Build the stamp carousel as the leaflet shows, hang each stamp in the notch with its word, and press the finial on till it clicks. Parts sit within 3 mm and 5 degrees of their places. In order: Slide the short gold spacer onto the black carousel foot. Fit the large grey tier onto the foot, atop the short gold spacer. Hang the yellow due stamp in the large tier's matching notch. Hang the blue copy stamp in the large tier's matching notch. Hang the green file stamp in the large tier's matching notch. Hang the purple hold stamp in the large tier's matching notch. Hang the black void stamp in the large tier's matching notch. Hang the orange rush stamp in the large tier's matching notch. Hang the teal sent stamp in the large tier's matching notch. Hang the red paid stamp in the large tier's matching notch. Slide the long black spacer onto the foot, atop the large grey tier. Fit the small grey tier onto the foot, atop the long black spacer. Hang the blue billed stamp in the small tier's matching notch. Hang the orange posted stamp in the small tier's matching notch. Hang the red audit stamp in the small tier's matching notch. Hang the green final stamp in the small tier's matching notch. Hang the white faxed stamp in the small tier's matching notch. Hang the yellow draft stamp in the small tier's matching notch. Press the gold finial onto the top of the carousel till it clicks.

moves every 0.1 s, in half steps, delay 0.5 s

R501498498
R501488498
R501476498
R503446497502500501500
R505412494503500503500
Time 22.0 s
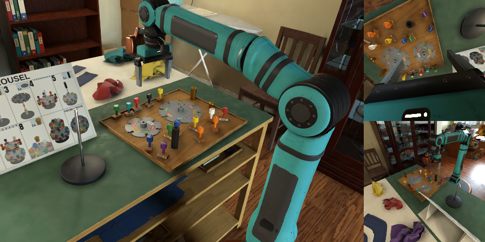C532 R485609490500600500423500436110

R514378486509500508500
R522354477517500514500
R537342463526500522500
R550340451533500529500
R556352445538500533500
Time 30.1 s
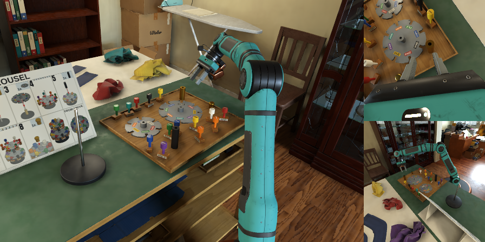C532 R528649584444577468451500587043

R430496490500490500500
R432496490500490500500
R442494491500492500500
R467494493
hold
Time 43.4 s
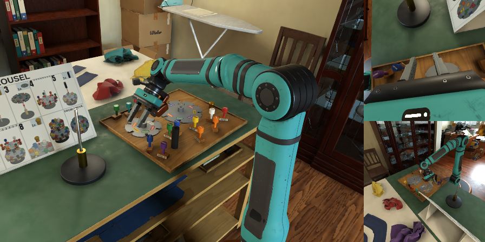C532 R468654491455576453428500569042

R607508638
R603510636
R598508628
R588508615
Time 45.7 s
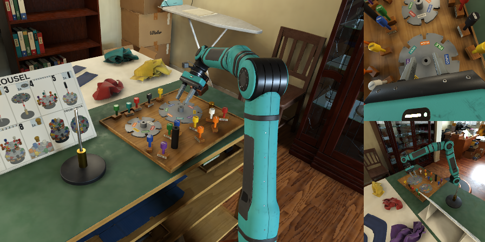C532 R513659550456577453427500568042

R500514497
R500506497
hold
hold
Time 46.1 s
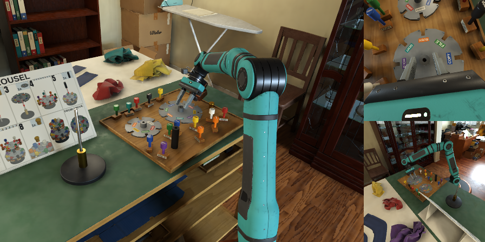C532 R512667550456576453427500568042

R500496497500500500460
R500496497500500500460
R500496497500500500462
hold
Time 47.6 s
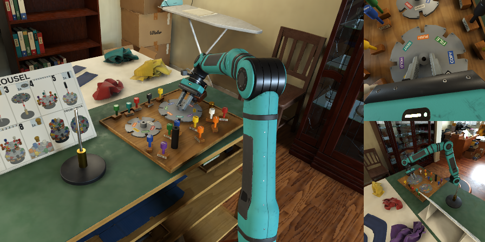C532 R512667549456577453427500568028

R402410372
R401410371
R403410369
R401410371
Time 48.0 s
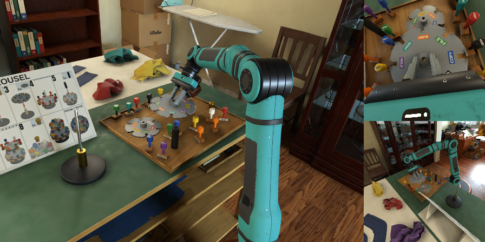C532 R501654535456577453427500568028

R402410369
R402410372
R401410371499502501500
R401408371
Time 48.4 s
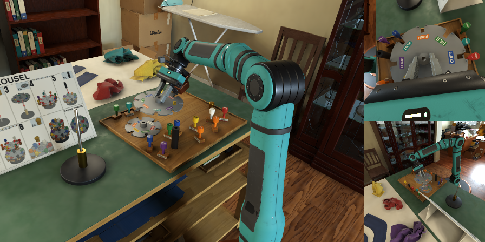C532 R486641516456577453427500568028

R402410370
R403408372
R403410372
R403410372
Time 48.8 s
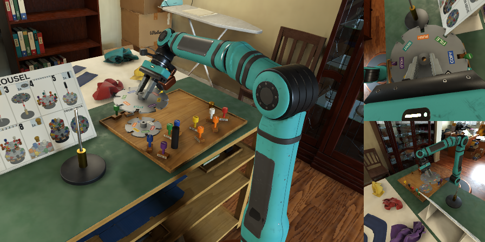C532 R471628496457577453427500568028

R403412372
R407422376
R414442386
R430484406
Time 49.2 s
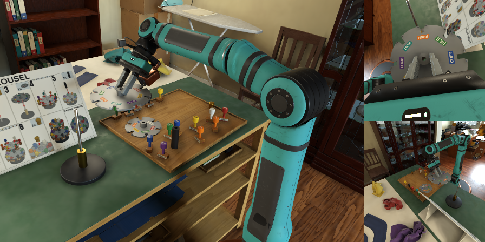C532 R455614476456577454428500569028

R449524429
R470548457
R486550480
R496534493
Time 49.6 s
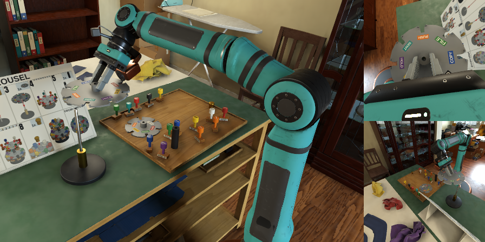C532 R440602456456577454428500569028

R501516499
hold
hold
hold
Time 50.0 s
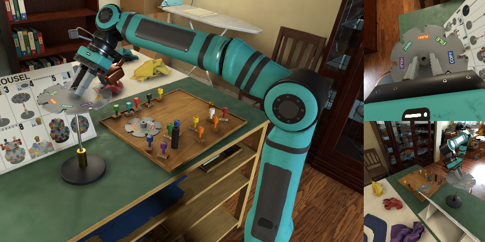C532 R430602443456577453428500569028

hold
hold
R504496502
hold
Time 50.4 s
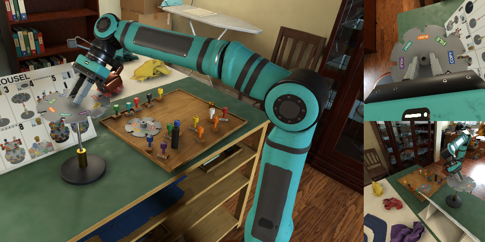C532 R429607442456577453428500569028

R506494503
R506494500
hold
hold
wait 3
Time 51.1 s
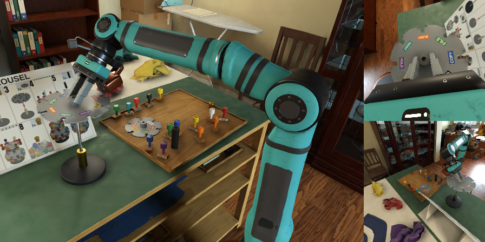C532 R429607443456577453428500569028

hold
R501504501
R501512501
R501520501
R503520500
R503520500
R503516500
R503510500
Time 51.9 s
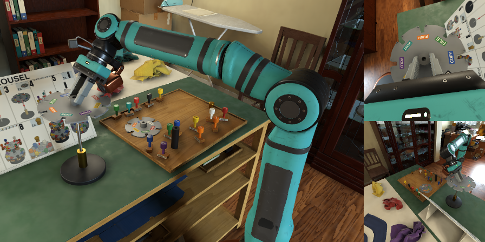C532 R430607443456577453428500569028

hold
hold
R503496500
hold
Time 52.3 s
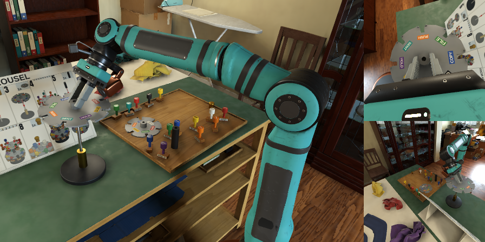C532 R429611443456576453428500569028

hold
R503510500
R503528500
R503556500
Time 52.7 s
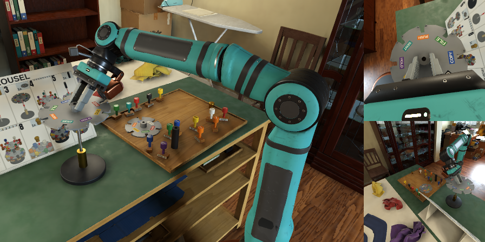C532 R429613443456577453427501569028

R503578500
R503592500
R503600500
R503602500
R503602500
R503596500
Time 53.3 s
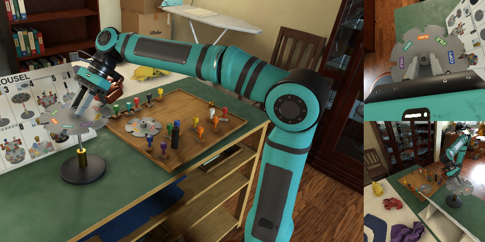C532 R429618443456576453428500569028

R503586500
R503564500
R503542500
R503522500
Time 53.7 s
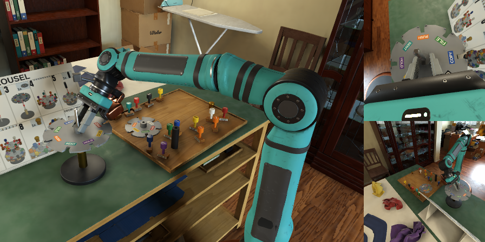C532 R429635443456576453428500569028

hold
hold
hold
R501500499500500500514
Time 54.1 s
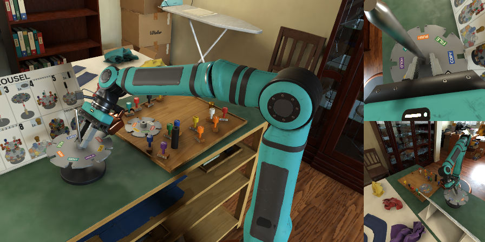C532 R429648443456576453428500569028

hold
hold
hold
R503496500
hold
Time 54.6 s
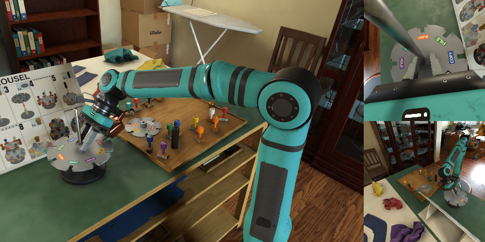C532 R429650443456576453428500569028

hold
R510492507
R521486519
R543474539503502500500
R565466560504504499500
R594468579507510493500
R616478591513516487500
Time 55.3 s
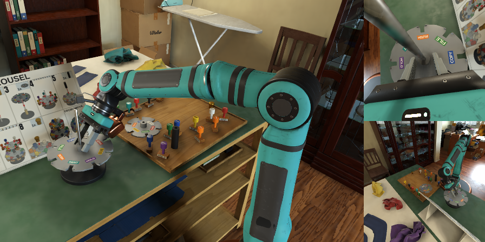C532 R429650443456576453428500569042

R632490597517522480500
R640502600519526477500
R643508601520528475500
R646510600520530473500
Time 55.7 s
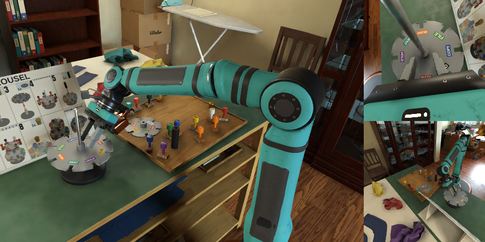C532 R434648447455577454428500569042

R646510599519530472500
R646510598518530471500
R647510597517530471500
R646510598517528468500
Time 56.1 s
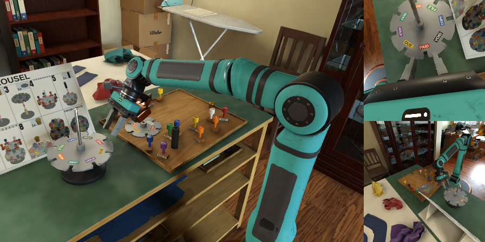C532 R453645462458583464435500576042

R647508597516530468500
R648508597514528467500
R649508597513530466500
R647508595511528468500
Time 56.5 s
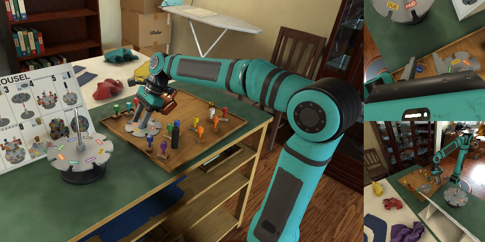C532 R475647478465591479448500586042

R639506587509528469500
R624504578509524471500
R597504560506520477500
R568502543504514483500
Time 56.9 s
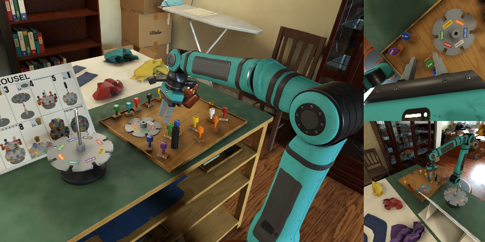C532 R497649493478597491462500593042

R538500523
R518500510
R508498501
hold
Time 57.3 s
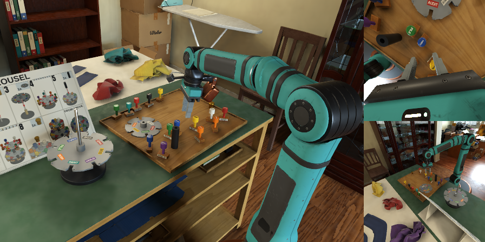C532 R519650507492600498476500597042

hold
hold
hold
hold
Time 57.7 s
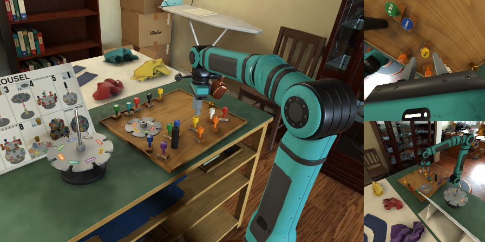C532 R528650513499600499482500598042

R499498496
hold
hold
R498498498
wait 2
R500508500
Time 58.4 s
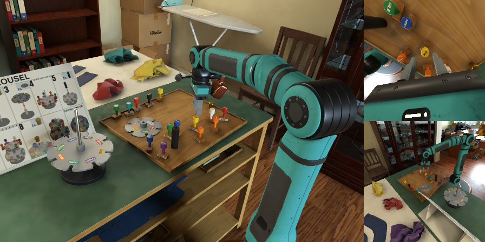C532 R528650513500600500482500598042

R502518500
R504536503
R504546503
R502548502
R500540500
R500526500
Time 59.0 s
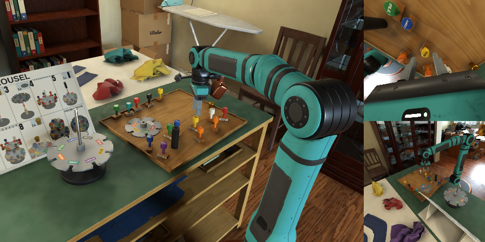C532 R528651513500600500482500598042

R500514498
hold
hold
hold
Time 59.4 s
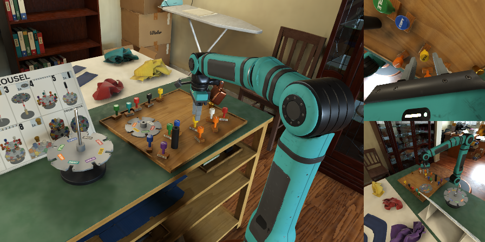C532 R528658514500600499482500598042

R500498498502500500460
R500498498502500500460
R500498498500500500465
hold
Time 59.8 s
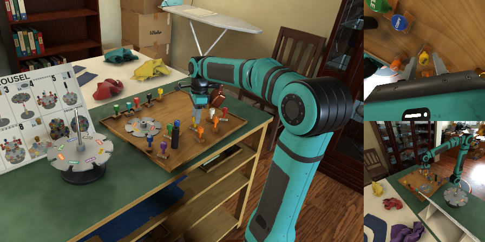C532 R528661514500600500482500598042

hold
hold
R500482498
R500462498
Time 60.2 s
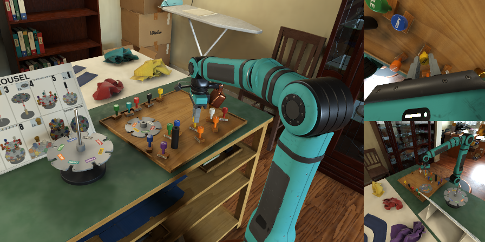C532 R528661514500600500482500598023

R499424496502498500500
R494392491502494500500
R476370473500478500500
R455370449500458500500
R426398417500432500500
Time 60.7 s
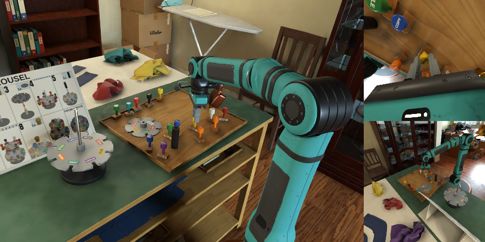C532 R528661514500600500482500598022

R403432391500410500500
R387466375500396500500
R381486366497390501500
R378496365497388500500
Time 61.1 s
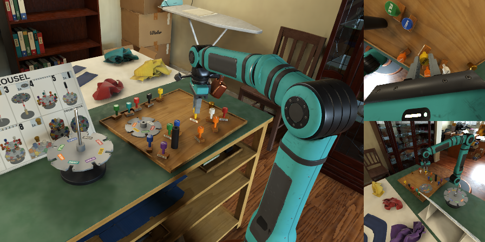C532 R527647513500600500479500598022

R377500363499388501500
R377500363498386501500
R378500361499386503500
R377500363496386501500
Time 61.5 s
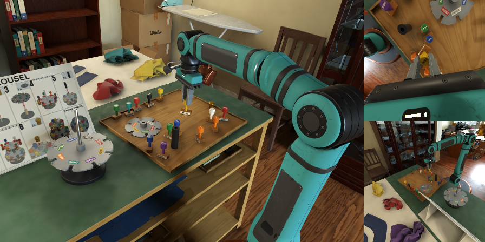C532 R514634499501600501442500581022

R379500364496388503500
R380506366498388502500
R385518371498394502500
R404544390498410501500
